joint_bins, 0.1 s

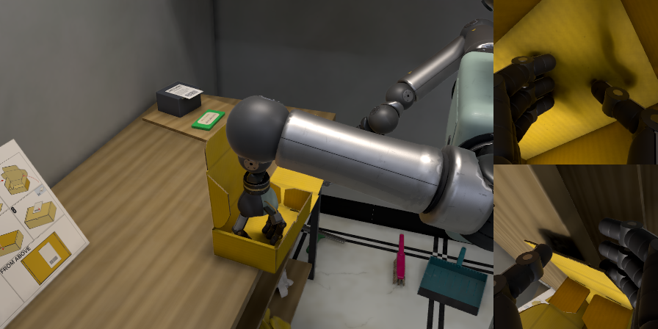R joints 93 94 -130 141 -14 -39 -62, 429 -302 30, 66 16 -73, -73 34 -59, 45, tips 0 -33 145, 23 30 147, 0 31 146, -23 31 147. L joints 104 9 -120 95 -60 13 41, 501 15 19, -1 -2 -100, 71 71 -2, 35, tips 0 24 143, 23 -27 146, 0 -28 146, -23 -29 146. Torso joints 688. Base. Camera 201 864 799, 30 -79 -54, -94 -35 -2

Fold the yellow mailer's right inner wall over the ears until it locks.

126 131 127 129 134 130 137 94 128 128 128 128 128 128 128 128 128 128 127 128 128 128 128 128 128 128 128 89 128 128 128 128 128 128 128 128 128 128 128 128 128 128 128 128
